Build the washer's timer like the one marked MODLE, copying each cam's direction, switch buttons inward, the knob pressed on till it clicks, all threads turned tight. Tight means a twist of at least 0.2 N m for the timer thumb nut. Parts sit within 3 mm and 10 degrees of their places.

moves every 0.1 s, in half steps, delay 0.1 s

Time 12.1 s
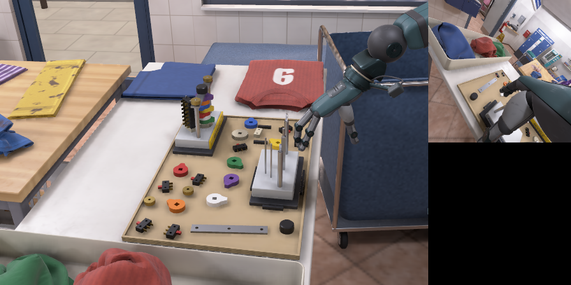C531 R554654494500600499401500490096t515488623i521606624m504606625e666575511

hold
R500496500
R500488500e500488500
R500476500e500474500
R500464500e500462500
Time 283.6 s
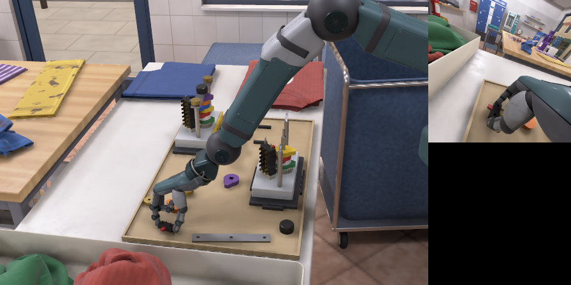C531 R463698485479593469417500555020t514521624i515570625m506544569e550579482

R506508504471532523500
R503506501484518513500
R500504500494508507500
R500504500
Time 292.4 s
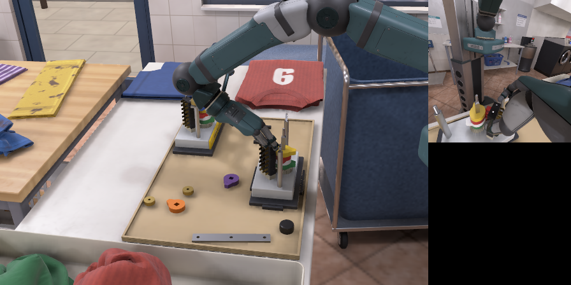C531 R523666520548582530554499416031t515515624i515578625m506544574e553583499

R499476570540548511500
R497500595554568514500
R496518597559578516500
R496526588560580518500
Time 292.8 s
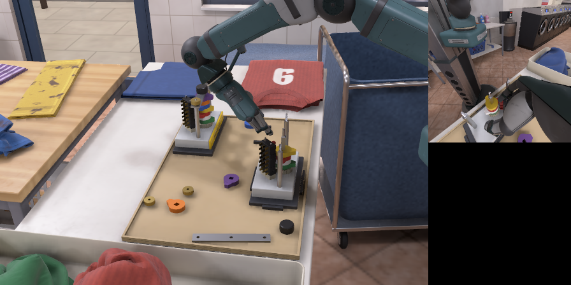C531 R523662535555576535520529406031t515515624i515578625m506544574e557579505

R496528582555582518500
R495528580552584519500
R496530578548586521500
R498528577544588523500
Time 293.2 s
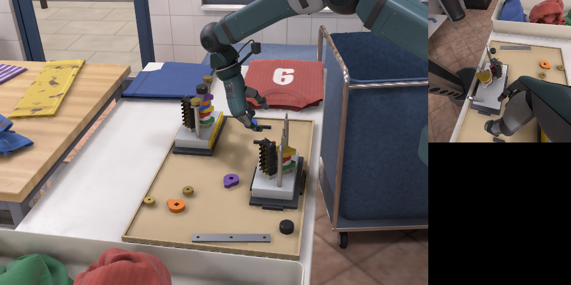C531 R523668552565571527462561431031t515515624i515579625m506544574e563577514

R498528577541590526500
R500528578536590528500
R503528579532590530500
R504530581529592533500
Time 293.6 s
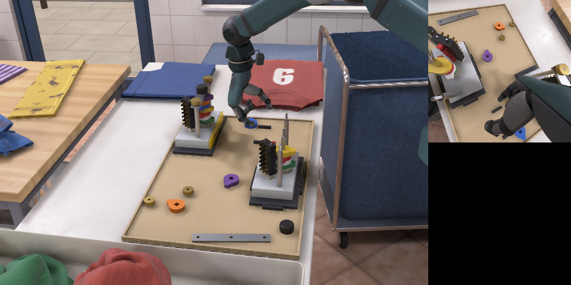C531 R523674568563578504423563489031t515515624i515579625m506544574e570574520

R505534585526592537500
R507538588523590538500
R510542589519584540500
R510542580516570537500
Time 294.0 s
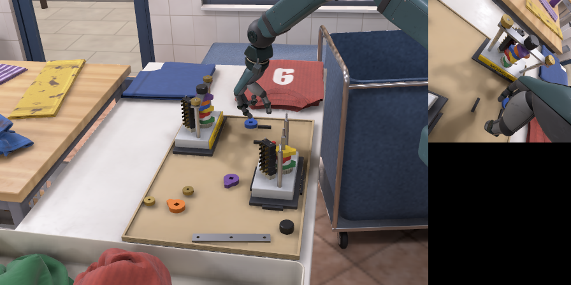C531 R523681585537592484424540551031t515515624i515579625m506544574e577573526

R507536562512550528500
R503526538507528517500
R501516519503512507500
R502508506502504504500
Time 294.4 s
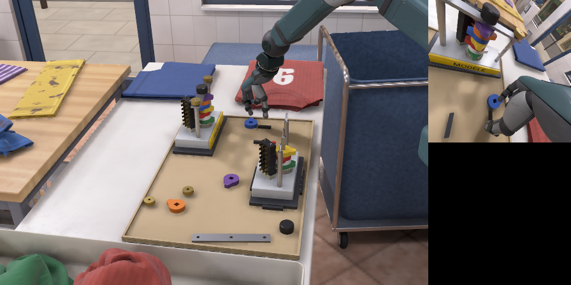C531 R523688596515597482439524575031t515515624i515579625m506544574e580576531

R501502502
hold
R500500500500500500500
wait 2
R500518500
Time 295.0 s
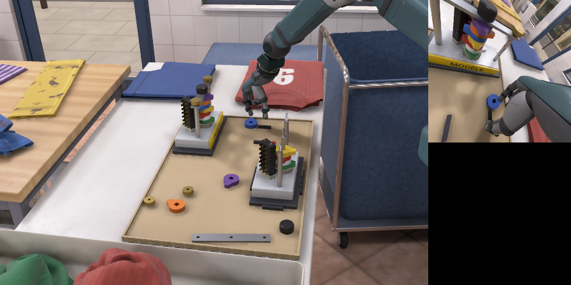C531 R523689597514597482439523576031t515515624i515579625m506544574e580577532

R500534500
R500530500
R500516500
R502506499
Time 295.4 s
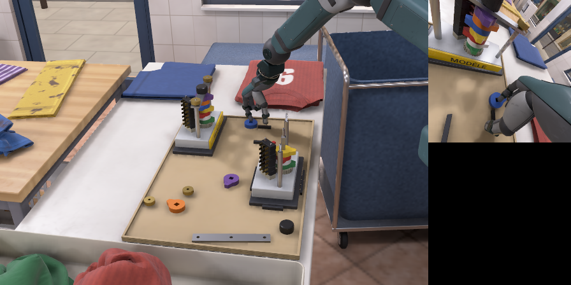C531 R523694597514597482439523576031t515515624i515579625m506544574e579580533

R502506499
Ri500501501
hold
hold
R495504483499498498500
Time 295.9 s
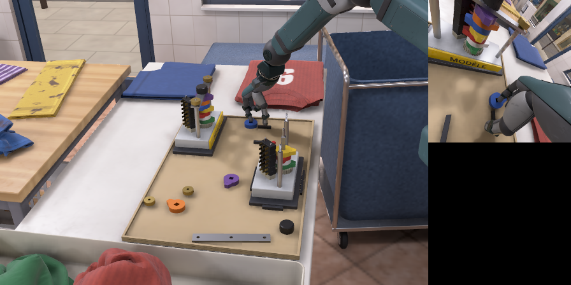C531 R523694597514598483439522576030t515515624i515577625m506544574e579580533

R487504469499494498500i500503500
R480502463500494500500i500501500
R482500467500494500500i500501500
R489500479
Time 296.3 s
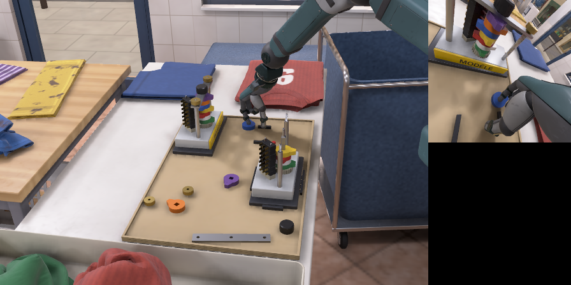C531 R521694592514598483437522574032t515515624i515580626m506544574e577579531

R494500492
R496492500502496499500i500499500
R494484502508488499500
R491484504518476501500
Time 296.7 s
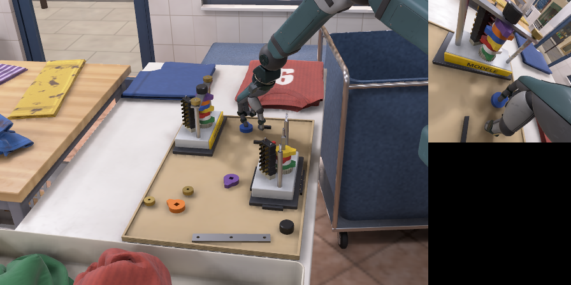C531 R519694590515598484435522573032t515515624i515580626m506544574e577578530

R488490507529464501500
R486496508537454500500
R484496509542450497500
R486496508538460497500
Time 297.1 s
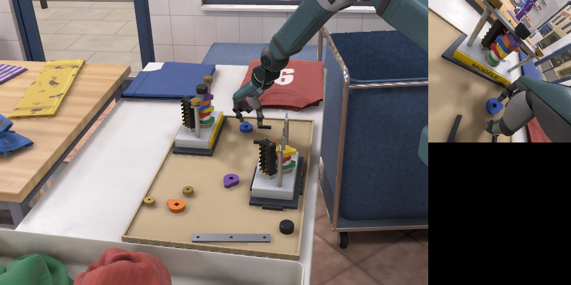C531 R517692592516599506419509558031t515515624i515579626m506544574e577575528

R488498507528472499500
R493500505517484499500
R496500502
R498500501502498499500
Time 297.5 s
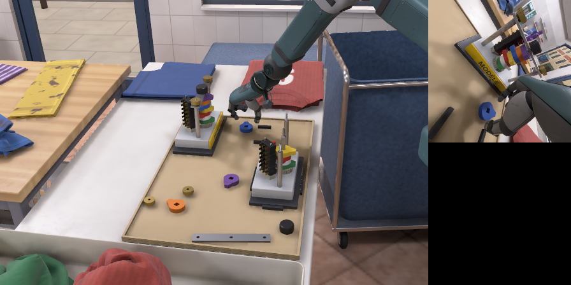C531 R515691594513594531408500539031t515515624i515579626m506544574e576575527

hold
hold
hold
hold
R499514503
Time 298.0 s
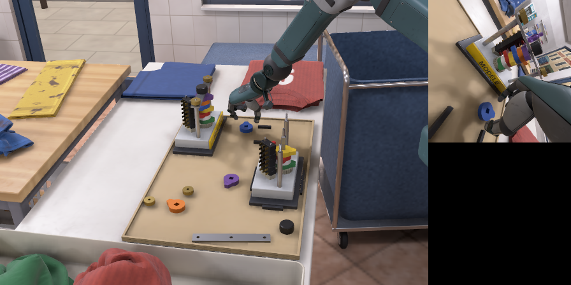C531 R514691595513594531408500538031t515515624i515579626m506544574e576575527

R499530507
R500536504
R501530502
R500518500
